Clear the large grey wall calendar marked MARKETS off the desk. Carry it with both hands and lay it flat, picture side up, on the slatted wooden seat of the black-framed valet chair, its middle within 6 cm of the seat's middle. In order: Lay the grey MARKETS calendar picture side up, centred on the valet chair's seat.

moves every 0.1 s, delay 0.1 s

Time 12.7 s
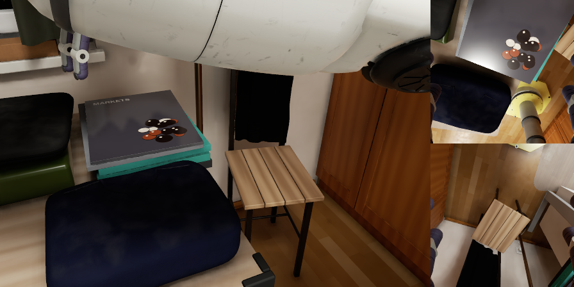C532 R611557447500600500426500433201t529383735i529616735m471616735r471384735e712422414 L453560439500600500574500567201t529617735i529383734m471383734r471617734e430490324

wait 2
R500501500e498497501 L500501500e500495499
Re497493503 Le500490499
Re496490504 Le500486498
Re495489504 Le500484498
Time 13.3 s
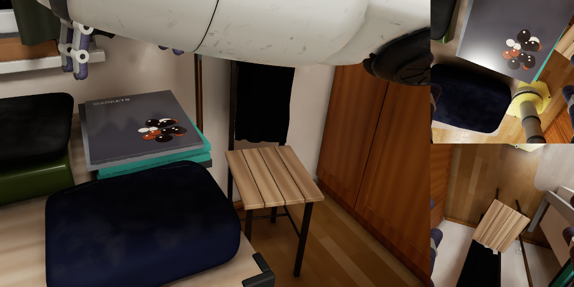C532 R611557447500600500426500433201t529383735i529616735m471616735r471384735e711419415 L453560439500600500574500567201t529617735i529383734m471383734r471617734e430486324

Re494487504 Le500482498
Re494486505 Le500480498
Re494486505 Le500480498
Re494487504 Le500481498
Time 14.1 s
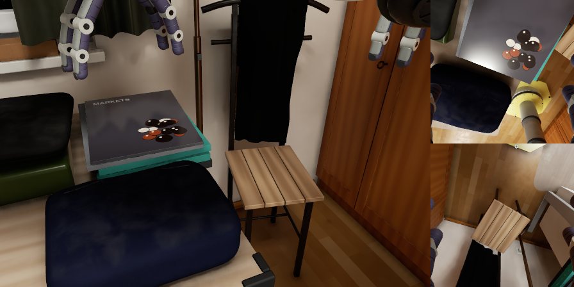C532 R611557447500600500426500433201t529383735i529616735m471616735r471384735e706409419 L453560439500600500574500567201t529617735i529383734m471383734r471617734e430473324

hold
hold
hold
hold
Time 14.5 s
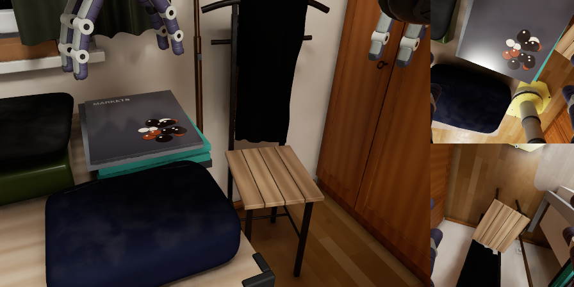C532 R611557447500600500426500433201t529383735i529616735m471616735r471384735e707409418 L453560439500600500574500567201t529617735i529383734m471383734r471617734e430473324

Lt500499500i500501500m500501500r500499500
L498504502500501500500t500488500i500512500m500512500r500488500
L496509505500502500500i500512500m500512500r500488500
L494514508500504499500t500490500i500511500m500511500r500489500
L493516509501505499500t500494500i500511500m500511500r500489500
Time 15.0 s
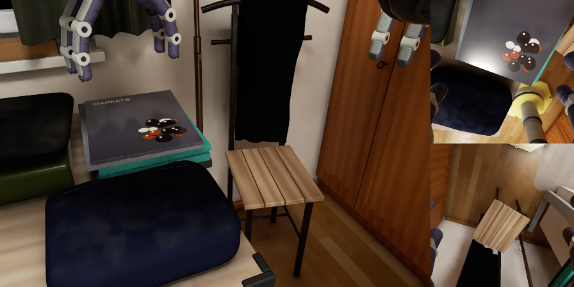C532 R611557447500600500426500433201t529383735i529616735m471616735r471384735e707409418 L451564441501600500576499565183t529604735i529396735m471396735r471604735e429474325

L491519510501505499500t500495500i500504500m500504500r500496500
L490521511501505500500t500494500i500504500m500504500r500496500
L489525513501507500500t500503500i500503500m500503500r500497500
L489527514502508499500t500496502i500516502m500516502r500484502
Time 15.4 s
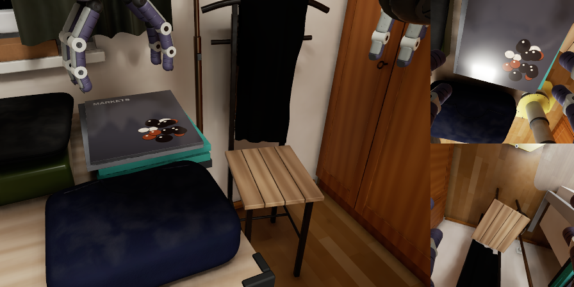C532 R611557447500600500426500433201t529383735i529616735m471616735r471384735e707409418 L447573446503600500582498557170t529599735i529403735m471403735r471597735e428478330

L489529513502508499500t500497500i500502500m500502500r500498500
L489529512502508500500t500497499i500499499m500499499r500501499
L491528511502508500500t500492500i500508500m500508500r500492500
L493526509502509499500t500499499i500497499m500497499r500503499
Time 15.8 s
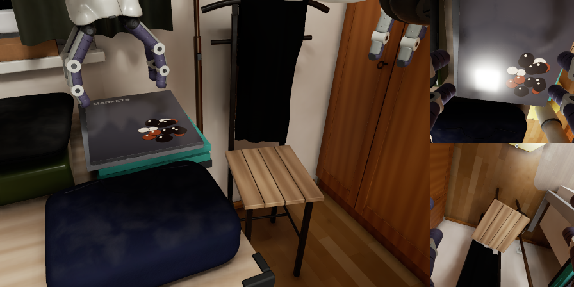C532 R611557447500600500426500433201t529383735i529616735m471616735r471384735e707409418 L443586452506600501589495546160t529595735i529409735m471409735r471591735e426483335

L494522506502508500500
L496518504502507500500
L498514503502505500500
L498511502502504500500
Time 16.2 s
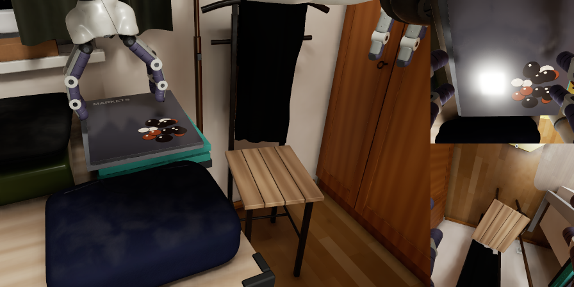C532 R611557447500600500426500433201t529383735i529616735m471616735r471384735e707409418 L441594454507600502593492536163t529595734i529405734m471405734r471595734e426486337

L499506500501502500500
hold
hold
L500500500
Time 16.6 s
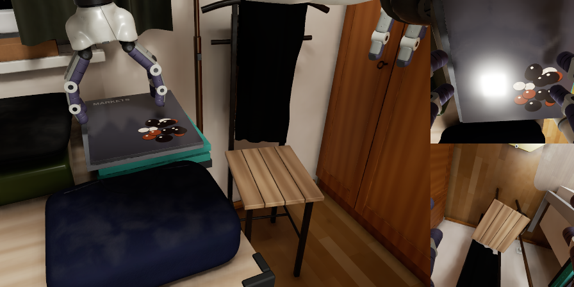C532 R611557447500600500426500433201t529383735i529616735m471616735r471384735e707409418 L441596454508600503594492534164t529595734i529405734m471405734r471595734e426486337

hold
L500504500
L499510500500501500500
L499515500
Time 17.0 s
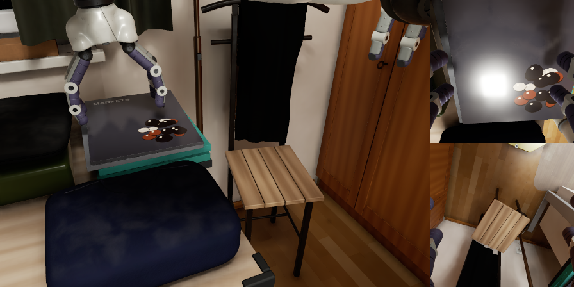C532 R612557447500600500426500433201t529383735i529616735m471616735r471384735e707409418 L441598454508600503594492534164t529595734i529405734m471405734r471595734e426486337

L499517500
L500515499
L500513499
L503508500
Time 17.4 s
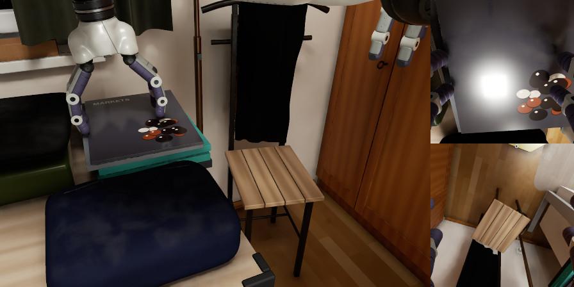C532 R611557447500600500426500433201t529383735i529616735m471616735r471384735e707409418 L440605454508600502594492533164t529595734i529405734m471405734r471595734e425488339

L509503500
L520502500
L530502501i500502501
L537501501i500503501m500502501
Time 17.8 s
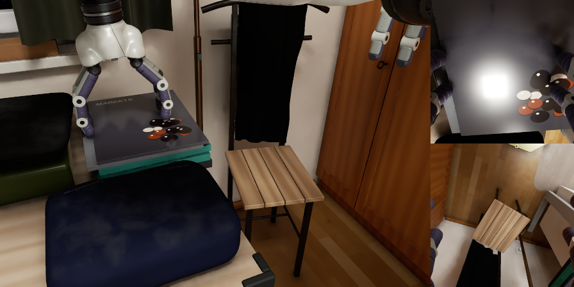C532 R611557447500600500426500433201t529383735i529616735m471616735r471384735e706409418 L447605454506600503594493533167t529595734i529402734m471403734r471595734e425488340

L539501501i500504501
L536501500i500505501m500503501
L529501500
L519501500i500505501
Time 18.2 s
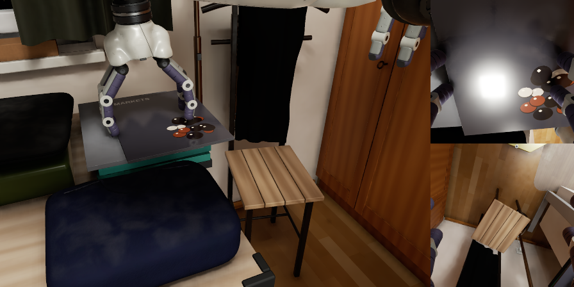C532 R611557447500600500426500433201t529383735i529616735m471616735r471384735e706409418 L462605454505600503594494534166t529595734i529403734m471405735r471595734e425491342

L509500501i500505501
L504493501i500506501
L501482500
L499480500i500502500
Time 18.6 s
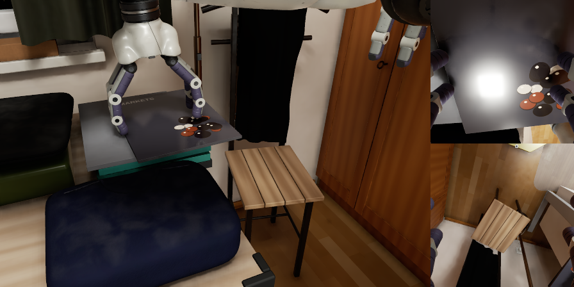C532 R611557447500600500426500433201t529383735i529616735m471616735r471384735e707409418 L464600454507600503594493533161t529595734i529408735m471406735r471595734e425491342

L499488500i500498500m500499500
Li500497499
hold
Li500498500
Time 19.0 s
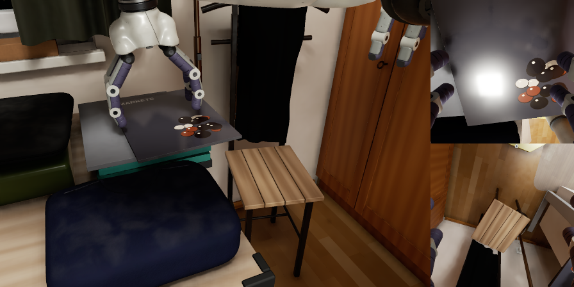C532 R611557447500600500426500433201t529383735i529616735m471616735r471384735e707409418 L464599454508600503594492533164t529595734i529406734m471405735r471595734e425490341

hold
L499500501501500500500
L497500504503500501500
L496500506505500502500e500499493
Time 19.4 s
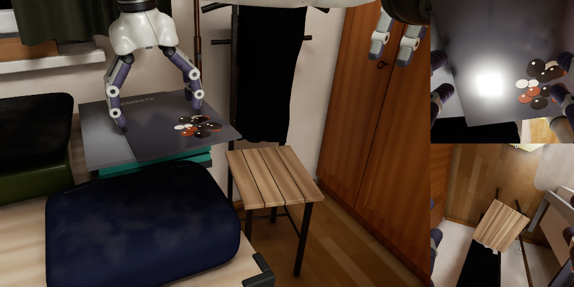C532 R611557447500600500426500433201t529383735i529616735m471616735r471384735e707409418 L463599455507600505594492533165t529595734i529404735m471405735r471595734e425489341

L494499508506500502500e500496490
L492498511508500502500
L491498512510501503500
L490495514513502503500
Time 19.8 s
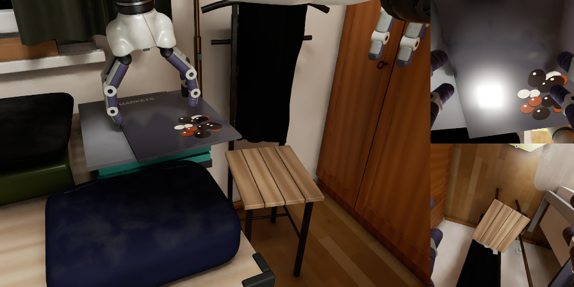C532 R611557447500600500426500433201t529383735i529616735m471616735r471384735e706409419 L460598460503599515594492532164t529595734i529404735m471405735r471595734e426487337

L490492514514502503500
L490490515515502503500
L492487515516503503500
L494484514517504503500
